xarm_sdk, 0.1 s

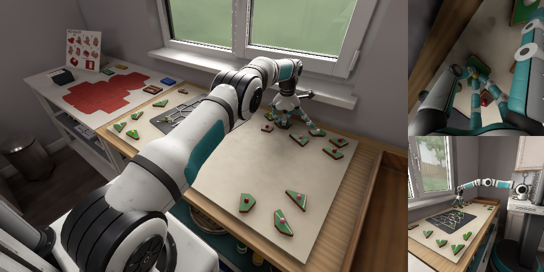R 840 43 41, 13 -3 -99, -96 25 -14, 10, tips 0 -15 147, 111 -36 131, 7 10 147, -8 10 147, -110 -35 132. Base. Camera 44 -211 613, 56 53 -63, 64 -76 -7
arm.set_servo_cartesian([839.6, 43.1, 40.8, -172.1, 0.1, -104.4])
arm.set_gripper_position(55)
arm.move_thumb(0.0, -14.8, 146.9)
arm.move_index(111.2, -36.4, 130.7)
arm.move_middle(7.4, 9.6, 146.8)
arm.move_ring(-7.7, 9.7, 146.7)
arm.move_little(-109.9, -35.4, 132.0)
base.move(0.0, 0.0, 0.0)

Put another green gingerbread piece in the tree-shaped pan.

arm.set_servo_cartesian([840.0, 43.2, 38.9, -172.2, 0.1, -104.5])
arm.set_gripper_position(0)
arm.move_thumb(0.0, -9.6, 144.1)
arm.move_index(108.6, -35.3, 132.8)
arm.move_middle(6.8, 8.8, 145.6)
arm.move_ring(-6.3, 9.5, 145.5)
arm.move_little(-108.4, -35.4, 132.5)
base.move(-0.1, 0.1, 0.0)
